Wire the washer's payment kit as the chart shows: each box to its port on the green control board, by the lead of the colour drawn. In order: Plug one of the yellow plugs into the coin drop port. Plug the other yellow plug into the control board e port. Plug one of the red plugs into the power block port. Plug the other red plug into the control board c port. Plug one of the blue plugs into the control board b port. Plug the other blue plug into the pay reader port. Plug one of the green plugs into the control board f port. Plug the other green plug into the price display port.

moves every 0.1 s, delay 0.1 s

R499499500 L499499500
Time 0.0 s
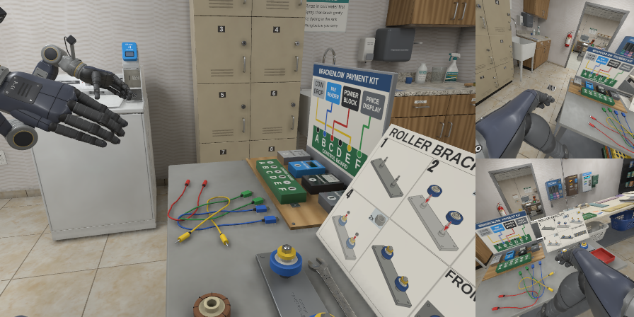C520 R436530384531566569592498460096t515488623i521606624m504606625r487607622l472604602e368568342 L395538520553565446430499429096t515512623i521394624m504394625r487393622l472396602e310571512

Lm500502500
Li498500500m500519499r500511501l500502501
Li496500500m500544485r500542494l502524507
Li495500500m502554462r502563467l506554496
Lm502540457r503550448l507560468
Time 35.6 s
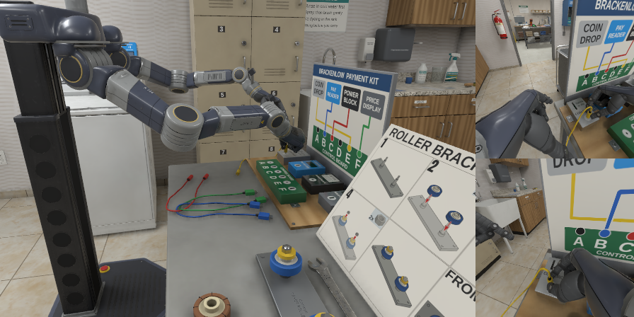C520 R547585520488577563598501518001t514536625i517558627m507545563r490543556l478542551e466545433 L538568551506582443401500490072t515512623i515394624m506456575r490460566l479461560e435537607

R497489501501504494500t501496500i499503499
R497492502501503496500t500495500i498506500m500498503r500499502l501498502
Rt500498500i499504500m500499504r500498506l501497503
Ri499501500m500499508r500499505l501499505
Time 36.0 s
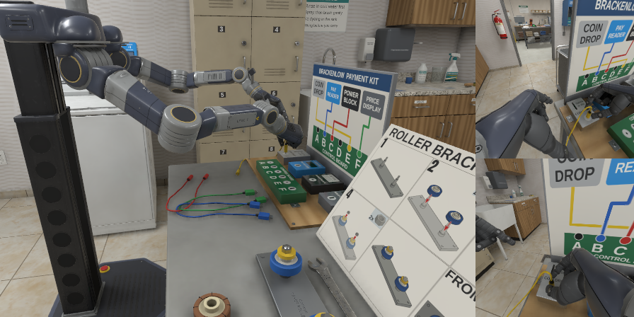C520 R547582520496577564599494513008t515530625i516562626m507544564r490543557l478541552e465544430 L538568551506582443401500490072t515512623i515394624m506456575r490460566l479461560e435537607

Rt500502500l500500503
Rt500507500i500494500m499500507r500499505l500500505
R498500500i501494500
R498501500t500507500i501493500
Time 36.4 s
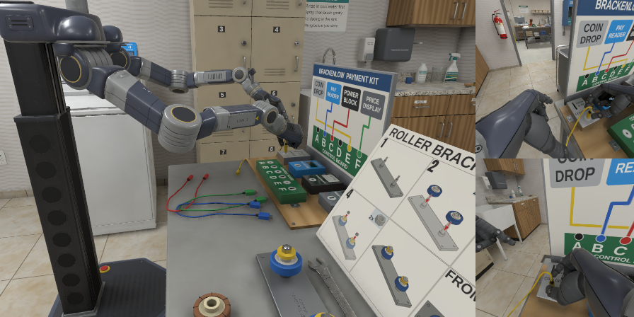C520 R547582521497577564599494513006t515532625i515562626m507543572r490541563l478539557e465544430 L538568551506582443401500490072t515512623i515394624m506456575r490460566l479461560e435537607

Rt500506500i501493500
Rt500502499i500496499
Rt501510496i502490496m500500498r500500499l501500499
R498502500t502519493i503482492m500500497r500500497l501500497
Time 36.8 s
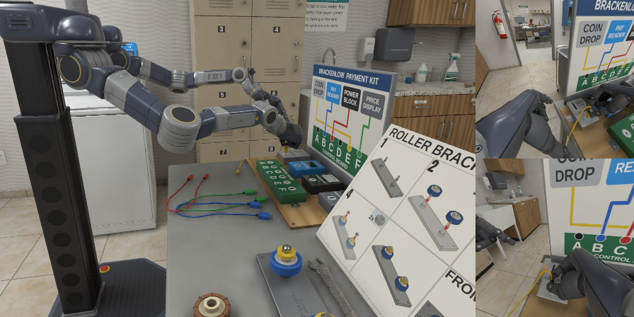C520 R547582521497577564599494513000t515536626i516556627m506543575r490540566l478539559e465545430 L538568551506582443401500490072t515512623i515394624m506456575r490460566l479461560e435537607

R498503499t503528490i505475489e501499500
R499504497t502523493i504479492m501500497r500500497l501500497
R499504498500500500500t501523492i504478491m501500497r500500497l501501498
Rt501523491i504476490m500500497l501501498
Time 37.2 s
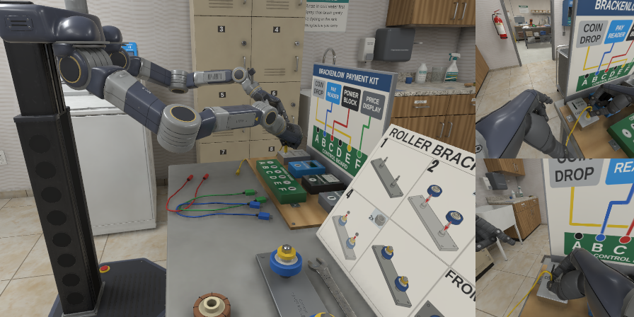C520 R547582520497577564599494513000t516539625i516555626m506543571r490540563l479539556e465544430 L538568551506582443401500490072t515512623i515394624m506456575r490460566l479461560e435537607

Rt502524490i505475489m500500497r500500497l500500498
hold
R499504499t501525490i504475489m500500497r500501497l500500498
R499506499
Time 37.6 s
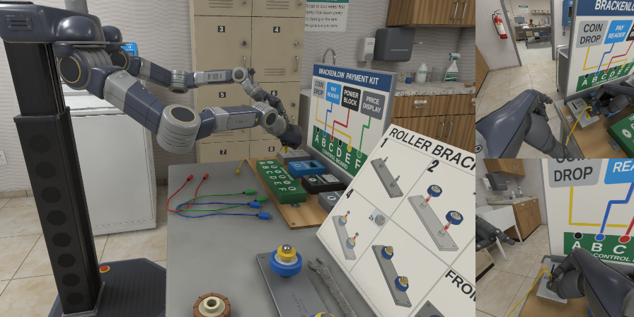C520 R547583520497576564599493513000t516539625i516555626m507544567r490540560l479539554e465545430 L538568551506582443401500490072t515512623i515394624m506456575r490460566l479461560e435537606

R498507498m500500497r500501498l500501498
R498509499
R499510499
Rm500501499r500501499l500501499
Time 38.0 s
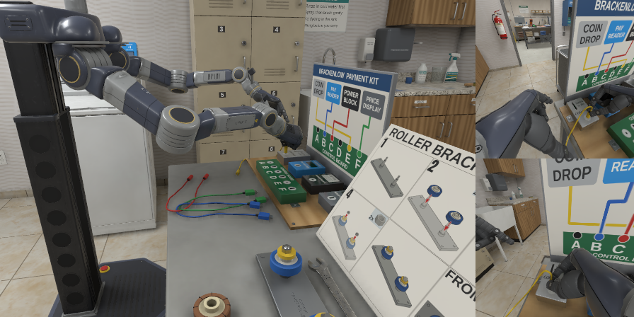C520 R547583520497576565599493512000t517539625i516555626m506544564r490541557l478540552e464545429 L537568551506582443401500490072t515512623i515394624m506456575r490460566l479461560e435537606

R498509500
hold
Rm500501499r499502499
hold
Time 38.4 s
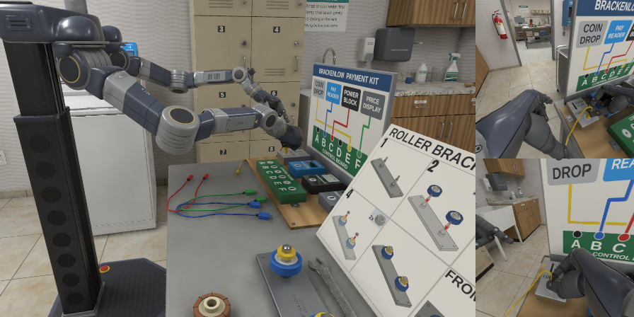C520 R547584520497576565599493513000t517539625i516555626m506545563r490542556l478541551e464546430 L538568551506582443401500490072t515512623i515394624m506456575r490460566l479461560e435537606

R498507500
R498509500
hold
R498509500
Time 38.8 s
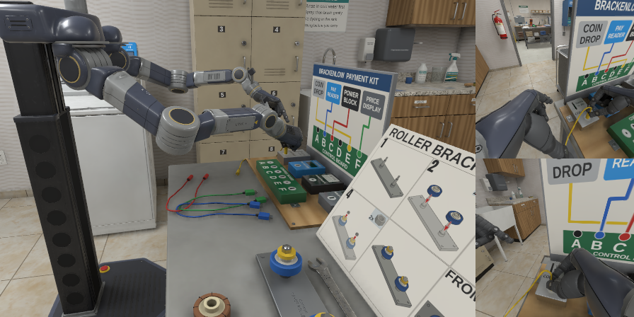C520 R547584520497576565599493512000t517539625i516555626m506545562r490543556l478541551e464546430 L537568551506582443401500490072t515512623i515394624m506456575r490460566l479461560e435537606

hold
hold
R498510500
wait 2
R498511501
R499511502
R498510502
R497510502
